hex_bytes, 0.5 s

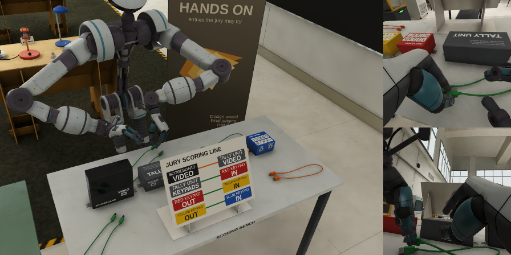R -212 1164 1472, 85 44 -30, 22 -80 -56, 30, tips 21 33 153, 30 83 155, 6 83 155. L -129 1209 1514, -23 92 -32, -85 -3 52, 0, tips 22 -41 153, 24 -71 155, 8 -54 83. Base. Camera 1268, 3 58 81, 100 -6 0

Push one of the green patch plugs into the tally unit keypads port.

7CE78778B72A7929E4C0A8008008008008008008008008009527DC734572521834FED8097B67E880E83D7E48017EE7EB800800800
